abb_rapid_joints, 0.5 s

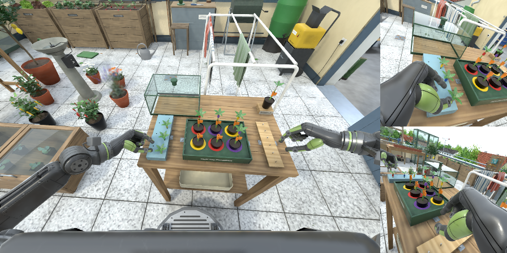R joints 68 99 -92 106 164 -47 -72, 352 -346 122, 2 57 -82, 75 53 39, 10, tips 15 29 124, 15 65 125, 6 43 74, -10 40 66, -21 39 59. L joints -12 60 -9 130 69 -31 50, 369 155 86, 0 -82 -57, -100 0 0, 10, tips 15 -29 125, 15 -65 126, 7 -44 74, -10 -41 66, -22 -39 59. Torso joints 426. Base. Head 0 52. Camera 95 0 549, 62 0 -78, 0 -100 0
T_ROB_R: MoveAbsJ [68.1,99.1,-92.2,105.6,164.0,-46.6,-72.4], vmax, fine, tool0;
T_ROB_R: g_MoveTo 9.8;
T_ROB_R: Set_thumb [15.0,29.3,124.5];
T_ROB_R: Set_index [15.1,64.8,125.3];
T_ROB_R: Set_middle [6.5,43.2,74.0];
T_ROB_R: Set_ring [-9.8,40.4,66.2];
T_ROB_R: Set_little [-21.4,39.3,59.2];
T_ROB_L: MoveAbsJ [-12.3,60.2,-9.4,130.0,69.1,-30.9,50.1], vmax, fine, tool0;
T_ROB_L: g_MoveTo 10.1;
T_ROB_L: Set_thumb [14.7,-29.0,124.7];
T_ROB_L: Set_index [15.2,-64.8,125.5];
T_ROB_L: Set_middle [6.7,-43.6,73.7];
T_ROB_L: Set_ring [-10.0,-40.6,65.8];
T_ROB_L: Set_little [-21.6,-39.2,59.0];
Set_torso [426.1];
Set_base [0.0,0.0,0.0];
Set_head [-0.1,51.5];

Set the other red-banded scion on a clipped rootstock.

T_ROB_R: MoveAbsJ [68.1,99.1,-92.1,105.7,163.9,-46.6,-72.4], vmax, fine, tool0;
T_ROB_R: g_MoveTo 9.1;
T_ROB_R: Set_thumb [15.1,28.7,124.5];
T_ROB_R: Set_index [15.0,64.4,125.2];
T_ROB_R: Set_middle [6.4,43.3,74.2];
T_ROB_R: Set_ring [-9.8,40.4,66.3];
T_ROB_R: Set_little [-21.2,39.4,59.2];
T_ROB_L: MoveAbsJ [-14.4,59.3,-13.1,125.5,72.2,-25.8,41.9], vmax, fine, tool0;
T_ROB_L: g_MoveTo 10.0;
T_ROB_L: Set_thumb [14.6,-29.1,124.7];
T_ROB_L: Set_index [15.0,-64.8,125.3];
T_ROB_L: Set_middle [6.7,-43.7,73.9];
T_ROB_L: Set_ring [-10.0,-40.7,65.5];
T_ROB_L: Set_little [-21.2,-38.5,58.4];
Set_base [0.1,0.0,0.0];
Set_head [0.0,51.5];
